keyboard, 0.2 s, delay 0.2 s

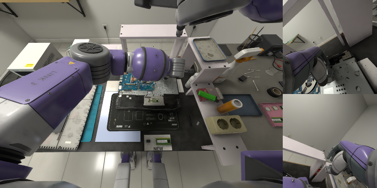R 123 164 316, 16 91 38, 34 -42 84, 24, tips 15 28 124, 24 67 125, 6 66 125, -10 40 66. L 130 478 364, 0 100 0, 18 0 -98, 6, tips 17 -32 106, 18 -62 108, 6 -44 74, -10 -40 66. Base. Head 0 63. Camera 500, 0 89 45, 100 0 0

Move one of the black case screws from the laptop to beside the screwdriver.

R> x1 L> f1
